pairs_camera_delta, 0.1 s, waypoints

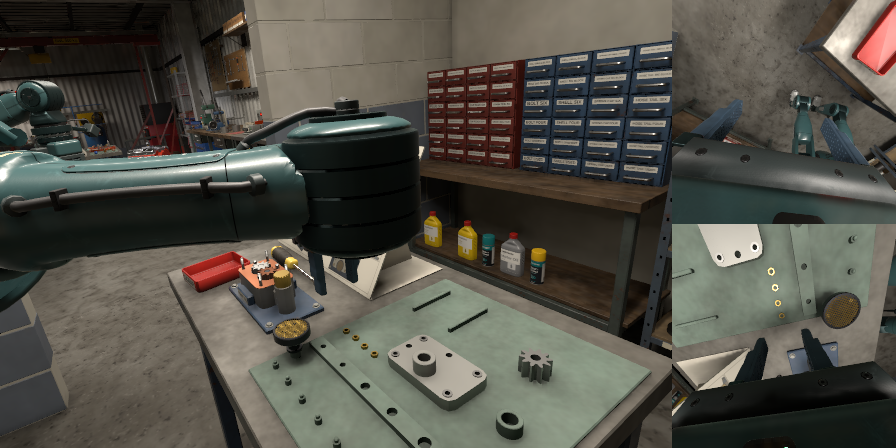R 1 89 614, 10 94 33, -84 26 -48, 48. L -566 -57 842, 10 94 33, 81 11 -57, 110. Base. Camera 376, -10 -94 -33

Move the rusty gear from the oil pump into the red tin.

R: position x=-38 y=-17 z=+35 rotation rx=+0.1 ry=-0.5 rz=+0.2 | L: position x=+0 y=+0 z=+0 | base forward=+0 left=+0 turn_left=+0.0
